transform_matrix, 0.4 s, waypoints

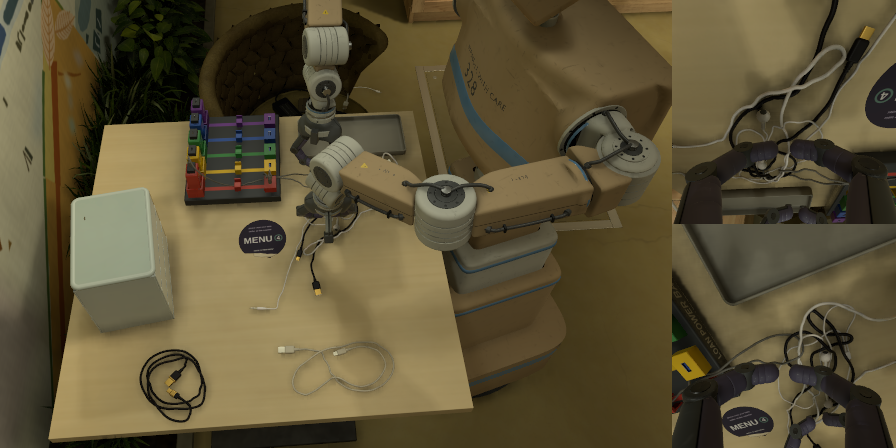R 407 -122 51, 8 11 -99, -79 61 0, 9, tips 0 -13 130, 0 12 131. L 426 -12 31, -10 -36 -93, 96 -27 1, 10, tips 0 14 130, 0 -13 130. Base. Camera 685 730 1124, -20 -53 -82, -94 34 1
right matrix: -0.608 -0.789 0.083 0.407 -0.782 0.614 0.111 -0.122 -0.138 0.002 -0.990 0.051; gripper: 0.009; thumb: 0.000 -0.013 0.130; index: 0.000 0.012 0.131
left matrix: 0.256 0.962 -0.096 0.426 0.893 -0.273 -0.356 -0.012 -0.369 0.005 -0.929 0.031; gripper: 0.010; thumb: 0.000 0.014 0.130; index: 0.000 -0.013 0.130
base: 0.000 0.000 0.000

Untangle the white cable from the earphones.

right matrix: -0.634 -0.772 0.048 0.407 -0.762 0.634 0.132 -0.121 -0.132 0.047 -0.990 0.042; gripper: 0.008; index: 0.000 0.013 0.131
left matrix: 0.236 0.964 -0.122 0.425 0.893 -0.265 -0.364 -0.011 -0.384 -0.023 -0.923 0.025; thumb: 0.000 0.013 0.129
